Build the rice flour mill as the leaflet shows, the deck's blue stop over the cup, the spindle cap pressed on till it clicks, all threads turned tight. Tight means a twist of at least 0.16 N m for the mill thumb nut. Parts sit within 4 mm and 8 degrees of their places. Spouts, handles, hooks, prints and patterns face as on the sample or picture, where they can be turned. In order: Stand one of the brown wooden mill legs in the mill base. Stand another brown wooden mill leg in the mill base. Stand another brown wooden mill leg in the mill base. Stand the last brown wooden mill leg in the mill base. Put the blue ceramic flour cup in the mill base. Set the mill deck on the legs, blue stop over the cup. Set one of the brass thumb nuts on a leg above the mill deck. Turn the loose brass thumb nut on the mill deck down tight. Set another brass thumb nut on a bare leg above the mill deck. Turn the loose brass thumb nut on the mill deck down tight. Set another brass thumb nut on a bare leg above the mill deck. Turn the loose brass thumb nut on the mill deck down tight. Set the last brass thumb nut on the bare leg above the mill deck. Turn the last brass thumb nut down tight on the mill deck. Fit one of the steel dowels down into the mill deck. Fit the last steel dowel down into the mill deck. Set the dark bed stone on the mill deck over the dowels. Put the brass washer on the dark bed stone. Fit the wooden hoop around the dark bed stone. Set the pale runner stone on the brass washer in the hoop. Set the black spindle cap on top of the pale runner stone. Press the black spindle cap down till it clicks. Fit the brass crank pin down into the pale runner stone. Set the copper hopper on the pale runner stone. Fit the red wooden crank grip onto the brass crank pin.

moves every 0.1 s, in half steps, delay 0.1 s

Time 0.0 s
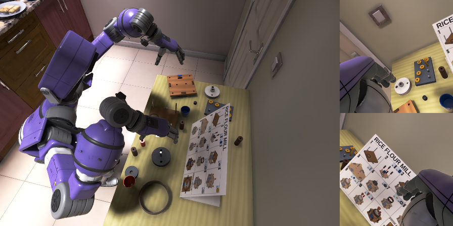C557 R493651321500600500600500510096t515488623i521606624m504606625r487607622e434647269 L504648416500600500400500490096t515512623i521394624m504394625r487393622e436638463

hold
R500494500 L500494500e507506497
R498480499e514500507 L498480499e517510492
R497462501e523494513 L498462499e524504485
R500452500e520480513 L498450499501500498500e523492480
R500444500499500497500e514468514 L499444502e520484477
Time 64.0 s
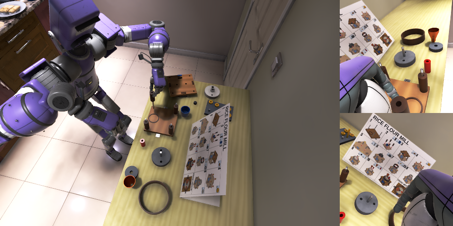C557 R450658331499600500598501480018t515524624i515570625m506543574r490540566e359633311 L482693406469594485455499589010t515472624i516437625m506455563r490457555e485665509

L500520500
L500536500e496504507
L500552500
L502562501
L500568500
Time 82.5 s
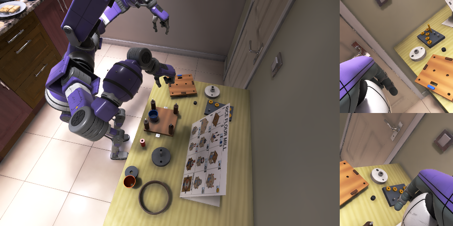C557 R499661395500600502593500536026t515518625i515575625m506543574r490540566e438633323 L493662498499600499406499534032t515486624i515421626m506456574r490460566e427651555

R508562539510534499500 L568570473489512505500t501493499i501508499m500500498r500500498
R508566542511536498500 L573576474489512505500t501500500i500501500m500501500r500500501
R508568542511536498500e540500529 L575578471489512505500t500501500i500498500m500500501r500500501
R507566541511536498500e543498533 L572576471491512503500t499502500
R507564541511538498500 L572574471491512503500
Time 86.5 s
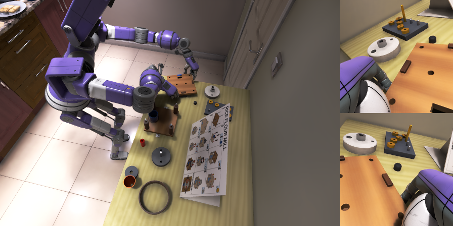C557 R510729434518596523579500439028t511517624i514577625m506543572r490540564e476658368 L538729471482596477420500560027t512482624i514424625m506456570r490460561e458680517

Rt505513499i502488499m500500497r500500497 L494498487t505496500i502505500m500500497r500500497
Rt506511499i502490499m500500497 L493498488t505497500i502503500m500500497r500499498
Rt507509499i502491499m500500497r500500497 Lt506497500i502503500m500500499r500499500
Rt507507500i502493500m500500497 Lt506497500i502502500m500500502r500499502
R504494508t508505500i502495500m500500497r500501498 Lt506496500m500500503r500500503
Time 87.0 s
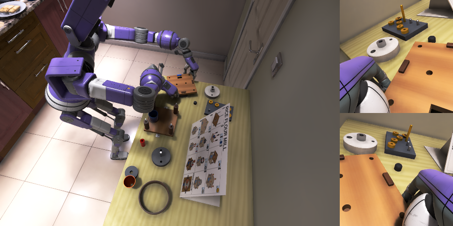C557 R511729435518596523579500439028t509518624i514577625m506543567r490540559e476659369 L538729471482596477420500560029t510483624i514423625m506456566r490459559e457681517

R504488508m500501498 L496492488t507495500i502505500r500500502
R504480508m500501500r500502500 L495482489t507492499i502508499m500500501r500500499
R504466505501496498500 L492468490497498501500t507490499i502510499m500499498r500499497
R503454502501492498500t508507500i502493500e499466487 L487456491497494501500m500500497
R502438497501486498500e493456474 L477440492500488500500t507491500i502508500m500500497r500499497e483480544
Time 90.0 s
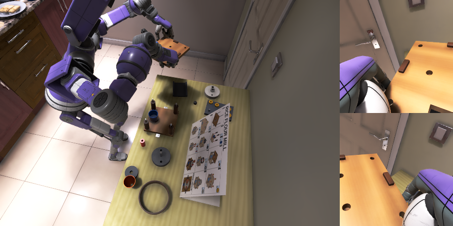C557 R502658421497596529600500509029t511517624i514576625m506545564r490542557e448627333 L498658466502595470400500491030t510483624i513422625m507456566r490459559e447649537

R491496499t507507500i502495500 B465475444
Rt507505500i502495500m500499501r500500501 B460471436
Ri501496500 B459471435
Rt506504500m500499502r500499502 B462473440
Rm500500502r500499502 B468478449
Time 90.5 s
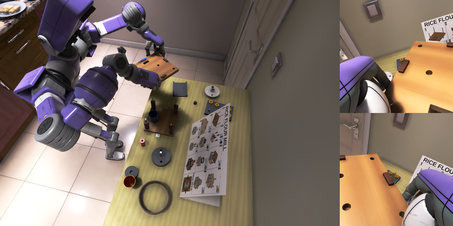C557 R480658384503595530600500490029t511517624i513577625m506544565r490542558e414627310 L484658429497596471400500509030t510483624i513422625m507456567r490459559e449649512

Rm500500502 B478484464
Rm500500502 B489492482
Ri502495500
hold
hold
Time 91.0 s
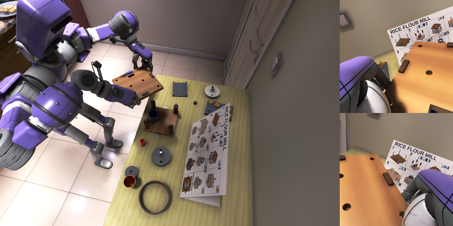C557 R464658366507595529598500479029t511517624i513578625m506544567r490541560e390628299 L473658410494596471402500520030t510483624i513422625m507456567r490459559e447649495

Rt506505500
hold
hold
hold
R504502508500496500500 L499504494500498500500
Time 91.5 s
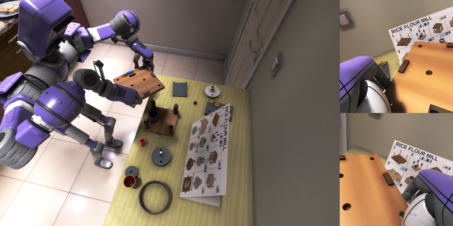C557 R464658366506595529598500479029t511517624i513578625m506544567r490541560e390627299 L474658410494596471402500520030t510483624i513422625m507456567r490459559e447649496

R508508506501492498500 L497508493500494500500
R517518504501488498500 L500518493500490500500
R527526503500484500500 L503526492498486499500
R538538504500480500500 L506538492497480501500
R547544505503474499500 L507544493499476502500
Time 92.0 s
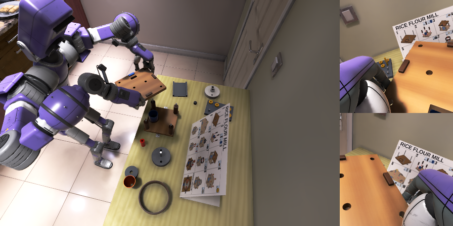C557 R468662365504596529599500486029t511517624i513578625m506544567r490541560e392630299 L474662410496596471401500513030t510483624i513422625m507456567r490459559e447651495

R550550505503472499500 L508550491500474500500
R552552506501470498500 L508552488498472499500
R552552508501470498500 L508552488498472499500
R554552510501470498500e540526522 L508552488500472500500
R553552511501470498500 L511552488500472500500
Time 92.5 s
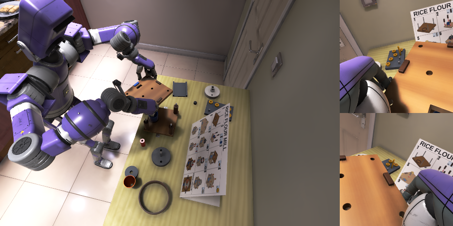C557 R481675365497595530599500510029t511517624i513578625m506544567r490541560e400639301 L477675410503595470401500489030t510483624i513422625m507456567r490459559e449656492

R552552513501470498500 L512552486500472500500t508494500i502506500m500500499
R552552513501470498500 L511552483500472500500e512518467
R550552514501470498500 L512552482498472499500e512508465
R548554515501470498500 L512552482498472499500t507495500i501504500m500500501e512500465
R545554518500472500500 L511552481498472499500t506496500i501503500r500500501e512496460
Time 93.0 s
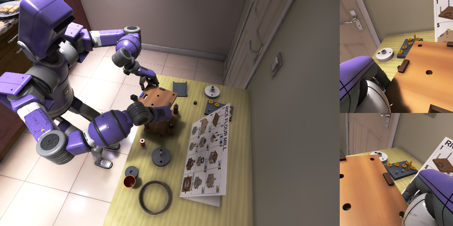C557 R495689365489595528594500535029t511517624i513578625m506544567r490541560e411648309 L479689408510596472406499465030t510484624i514423626m507456566r490459559e451661485

R538548518500474500500 L509546482498474499500i501502500m500501502r500500502e512494465
R527540518501478498500 L506538484498480499500t506497500m500501503e509492468
R513532516501486498500 L503530488500488500500r500501502e507492478
R506522513501492498500 L506520492500494500500t508493499i502506499r500500501e504492486
R499512512500496500500 Lt508490499i502509499m500499499r500500498e502496494
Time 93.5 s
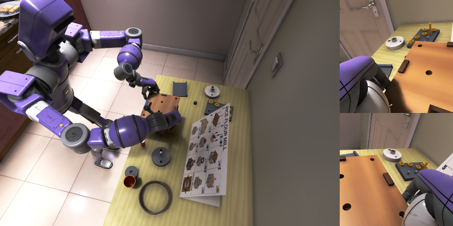C557 R504701367485595526585500552029t511517624i513578625m506544567r490541560e421656321 L481701405515596475415499447030t510484624i513422626m507457568r490459562e453660479

L504500493t508489499i502510499m500500498
R496500509 Lt508489499i502510499m500500497r500500497
Li502509499m500500497r500499497
R496502509 L504498493t508491500i502506500
R498510511501498506500 L507506493498500503500t508492500i502505500m500499498
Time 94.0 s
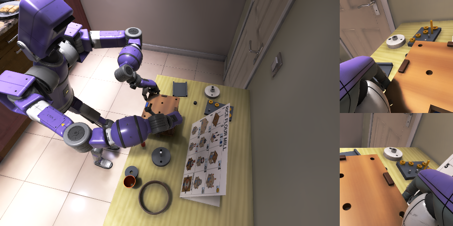C557 R505703367485596525585500553029t511517624i513578625m506544567r490541560e422657322 L481703405515596475416499446029t510484624i514424625m507456565r490458558e454660478

R502520511502498508500 L509514494498498506500m500499500
R501520513500498507500 L509512494498498506500t508493500i501505500m500500501
R498514511 L507508493t508494500i501504500r500500501
R495508511 L504506493m500501502r500500502
R495508511 L503506495
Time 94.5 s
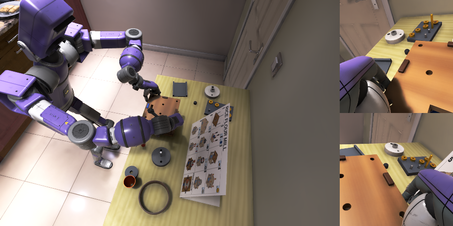C557 R506707367481595525585504553029t511517624i513578625m506544567r490541560e424659326 L482706405511596475416495446030t510484624i513423625m507455565r490458558e453661478

R495508511 L504506493m500500502
R496510509 L504506493
L504502493
Lr500501501
hold
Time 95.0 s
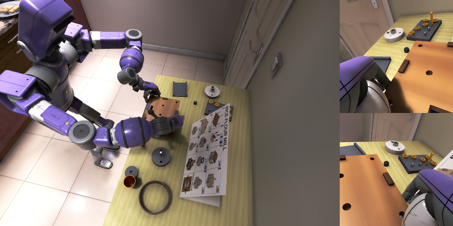C557 R506709367480595525585504553029t511517624i513578625m506544567r490541560e424660326 L482708405511596475416495446030t510484624i513423625m507456567r490458559e453663478

hold
R495504511 L504502493
R495512511 L504510493
R495522511 L504518493
R497526512 L504522493t508492500i501506500r500500499e501506496
R495530511 L504526493i501505500
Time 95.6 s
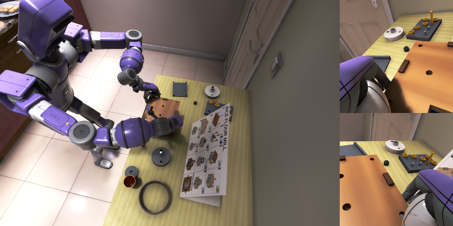C557 R505711367481595525585503553029t511517624i513578625m506544567r490541560e424662326 L481711405511596475416495446030t510484624i513423625m507456567r490459560e453664478

R498512511 L506510494t508493500r500499499
Lt507494500i501504500
Lt507495500i502503500r500500501
Lt506496500m500500502r500501502
Li501502500m500501503r500501502
R496506509 Lt507495500i501504499r500500502
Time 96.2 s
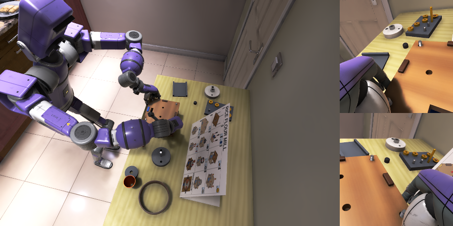C557 R506713367481595525585503553029t511517624i513578625m506544566r490541560e424663326 L482713405511596475416495446030t510484624i514422626m507456568r490459561e453665478

R498506506 L501498498t507493500i501505499m500500501r500500501
R503506499502498501500 L498500503t508490499i502508499m500499499r500500499
R509506487 L492500516t507488499i502509499m500499498r500500497
R517504475t503504500i501497500 L484498528t505489499m500500497
R518502473t500504500i500498500m500500502r500500501 L486496529t501492499m500500497r500499497
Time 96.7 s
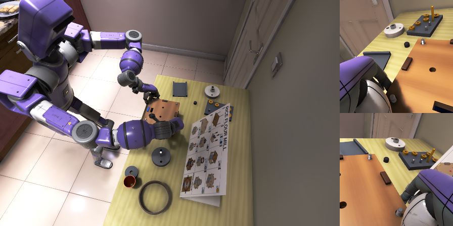C557 R508714364480595525584503554024t516520624i515573625m506544568r490541560e425663330 L479714408511596474416495446018t516476624i515430624m507456566r490459559e452665482

R513500480t499497500i500503500m500500506r500499506 L487498523t499507501i500493501m499500506r500501506
R508500488m500500506 L492500512m499499507r500502507
Lm500500506r500501506
Lm500501504
R500500500
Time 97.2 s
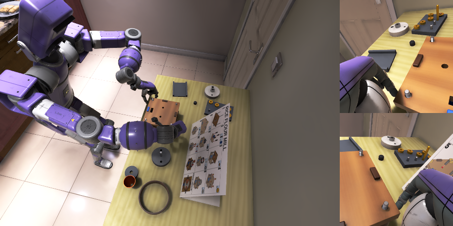C557 R510714361480595525584503554028t515517624i515576625m506544574r490540566e427663333 L478713411511596474416495446028t515483625i515424625m506456573r490460565e451665485

Lr500500501
L499502502
hold
hold
hold
R498488499 L500488500
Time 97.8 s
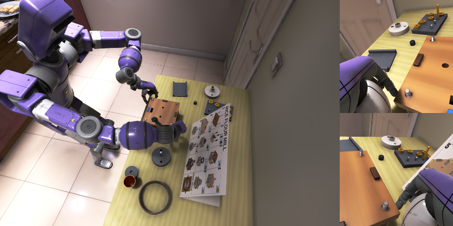C557 R510714361480595525584503554028t515517624i515576625m506544574r490540566e427663333 L478714411511596474416495446028t515483625i515424625m506457574r490460566e451665485

R497472498 L500472500
R492454497 L499454504501504498500
R484440494497502498500 L499444509504512501500
R464430486493504496500 L498432518509520501500
R441426477492504494500 L497424529512528501500e488448540
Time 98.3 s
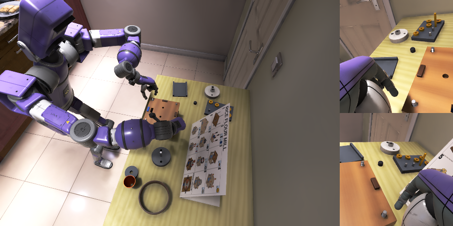C557 R506702360482596523585503553028t515517624i515576625m506544574r490540566e422657323 L477701413509597476412497452028t515483625i515424625m506457574r490460566e451659488

R425432472492504494500 L495424540512532501500e479448553
R421436471490506493500e426458417 L496426545512532501500e471454558
R419440470490506493500e429460431 L497430548512532501500
R421438471492504494500e426466441 L497428548512532501500
R419440470492504494500e428470449 L495428550513532502500
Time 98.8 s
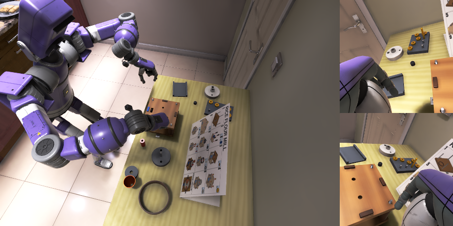C557 R488686352489598516588502548028t515517624i515576625m506544574r490540566e407649305 L476684424504599484403500477028t515483625i515424625m506457574r490460566e445649499

R419438470491504496500e430470458 L495430547513532502500
R419440470491504496500e429474462 L497430548513532502500
R421440471491504496500 L495430547512532501500
R420438468490504493500 L497438541510528499500
R422438469490504493500 L497448534510522499500
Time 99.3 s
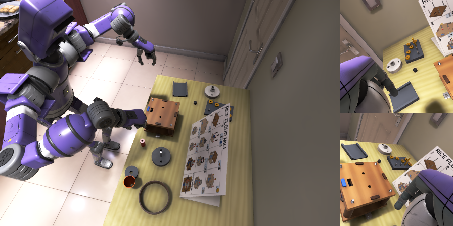C557 R467670344495600507590501544028t515517624i515576625m506544574r490540566e387642294 L475665437501600495400501506028t515483625i515424625m506457574r490460566e436642511

R430446472491504496500 L498462525509518501500
R442456478494502498500 L498474518504512501500
R461468483496502499500 L501488510503506499500
R473478489496502499500
R486488493
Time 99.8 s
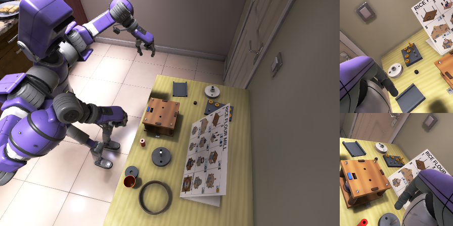C557 R451658338500600500591500541028t515517624i515576625m506544574r490540566e372640289 L474658442501600500402501518028t515483625i515424625m506457574r490460566e432640514

hold
R500500500
hold
B500500499
B503503493
B507508481
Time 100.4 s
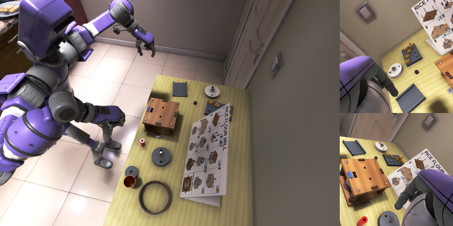C557 R450658337500600500592500540028t515517624i515576625m506544574r490540566e372639290 L475657441501600500402501518028t515483625i515424625m506457574r490460566e434640514

B512514467
B517519454
B522524444
B526527434
B528529429
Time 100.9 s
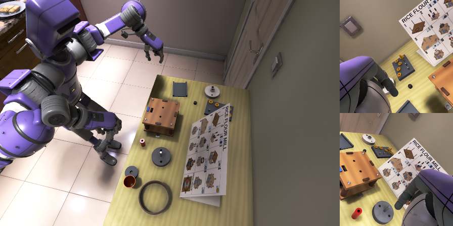C557 R447658329500600500597500526028t515517624i515576625m506544574r490540566e364639294 L487658429501600500406501533028t515483625i515424625m506457574r490460566e454640508

B529530425
B530531422
B529530424
B527528429
B524525437
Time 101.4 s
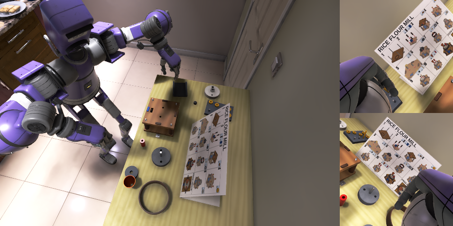C557 R439658316500600500600500496028t515517624i515576625m506544574r490540566e347639308 L507658400500600500420500560028t515483625i515424625m506457574r490460566e501640482

B521522445
B516518457
B511512470
B506507483
hold
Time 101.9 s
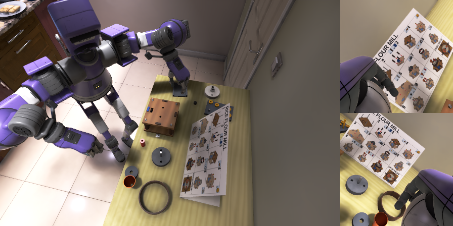C557 R433658311500600500598500482028t515517624i515576625m506544574r490540566e341639316 L513658383500600500429500571028t515483625i515424625m506457574r490460566e519640466

hold
hold
hold
hold
L512508503t500497500i500502500
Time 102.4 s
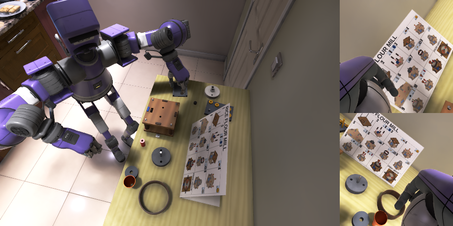C557 R433658311500600500598500482028t515517624i515576625m506544574r490540566e341639316 L512658383501600500429501571028t515483625i515424625m506457574r490460566e518640466

L524516507500502500500t500495499i500503500r500500499
L540526512t500491498i500507499m500500497r500500497
L553536514500504500500t500499500i499500500m500499500r500499500
L572546519500504500500i500499501r500500501
L581554523500504500500i500498501m500500502
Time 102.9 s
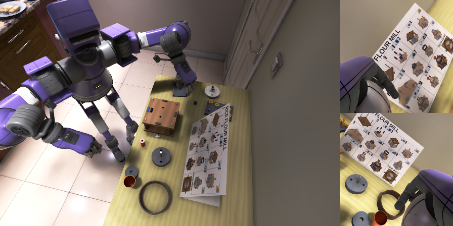C557 R433658311500600500598500482028t515517624i515576625m506544574r490540566e341639316 L522664386500600500431500572021t515478624i515427625m506457573r490460565e518644472

L589558526500504500500
L587558525500506500500t500501500
L587558525
L587558525498504499500
L590558524498506499500
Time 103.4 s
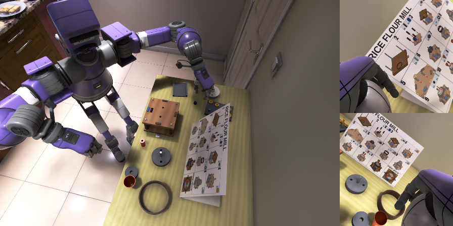C557 R433658311500600500598500482028t515517624i515576625m506544574r490540566e341639316 L545679392500600500434500575024t515480624i515426626m506457575r490460566e515650481

L590558524500506500500
L588558523500504500500e501504498
L585558523499504497500e505506489
L587554525499506497500
L590558524
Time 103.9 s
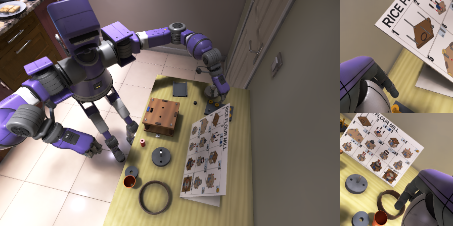C557 R433658311500600500598500482028t515517624i515576625m506544574r490540566e341640316 L571696399500600500438500579024t515480624i515426626m506457575r490460566e516654480

L590558524500504500500
L584556522500506500500
L576550520
L564542516499504497500
L544530510
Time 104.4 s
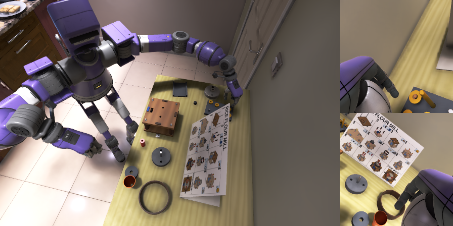C557 R433658311500600500598500482028t515517624i515576625m506544574r490540566e341640316 L591709405499600500441500581024t515480624i515426626m506457575r490460566e519659470

L529520507
L517510504
hold
hold
hold
L495508497
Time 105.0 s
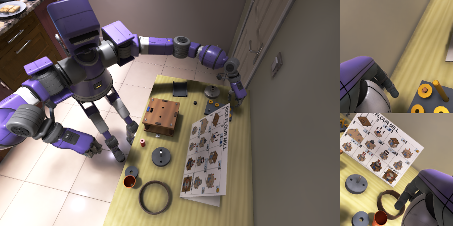C557 R433658311500600500598500482028t515517624i515576625m506544574r490540566e341640316 L597713406500600500442500581024t515480624i515426626m506457575r490460566e520661462

L491518492
L491532489
L491540489500502500500
L493544493
L497538498
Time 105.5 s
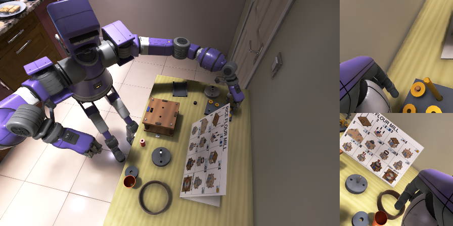C557 R433658311500600500598500482028t515517624i515576625m506544574r490540566e341640316 L595720404500600500442500582024t515480624i515426626m506457575r490460566e519665462

L500528500
L500516500
L500508500
hold
hold
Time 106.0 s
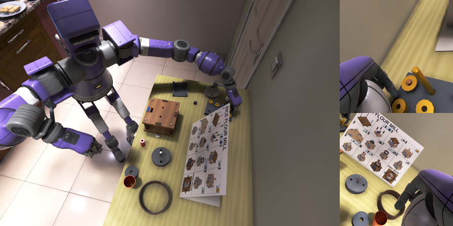C557 R433658311500600500598500482028t515517624i515576625m506544574r490540566e341640316 L594725404500600500443500582024t515480624i515426626m506457575r490460566e519667461

Lt500495500i500506500
hold
Lt500495500i500507499
Lt500496500i500507499
Lt500496500i500506500
Lt500496500
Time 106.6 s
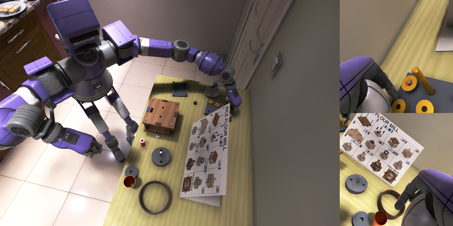C557 R433658311500600500598500482028t515517624i515576625m506544574r490540566e341640316 L594726404500600500443500582014t515474624i515433625m506457574r490460566e519667461

Lt500495500i500505500
Lt500498499i500503499
Lt500494498i501508497m500500498r500500499
Lt501489497i502512496m500500497r500500497
Lt501487496i502513496m500500497
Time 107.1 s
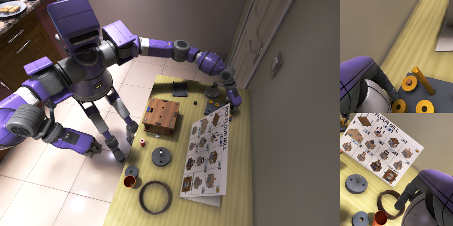C557 R433658311500600500598500482028t515517624i515576625m506544574r490540566e341640316 L594726404500600500443500582010t515472624i516437625m506457573r490460565e519667461

Li501511497m500500497r500500497
Lm500500497r500500497
Lm500500497r500500497
Li502512496m500500497r500500497
L500492500
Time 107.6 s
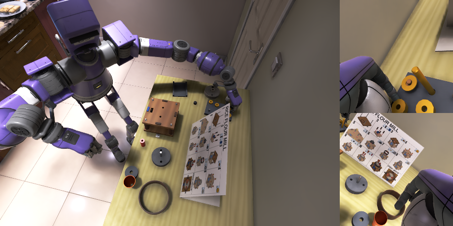C557 R433658311500600500598500482028t515517624i515576625m506544574r490540566e341640316 L594726404500600500443500582009t515471624i515437625m506456569r490460560e519667461

L500480500m500500497r500499497
L494462498e503476514
L484444494m500500497
L472428488m500499498r500499499
L459416482
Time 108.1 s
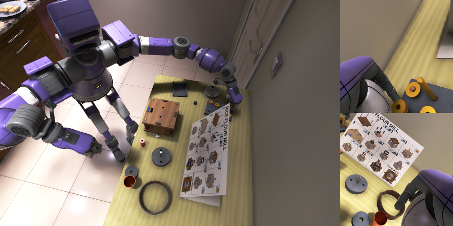C557 R433658311500600500598500482028t515517624i515576625m506544574r490540566e341639316 L592716403500600500442500582009t515471624i515437625m506456564r490459557e519661466

L452408478
L450406478t502488497m500499499r499499499
L450406478
L449408476
L440418472e499468509
